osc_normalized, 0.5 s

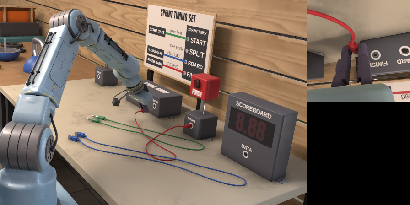R 632 320 54, 48 -1 -88, 2 100 0, 13. Base. Camera -223 -891 552, 57 76 -30, 81 -58 8

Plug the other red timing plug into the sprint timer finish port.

[0.069, 0.168, 0.004, -0.008, -0.011, -0.001, 1.00, 0.000, 0.000, 0.000]
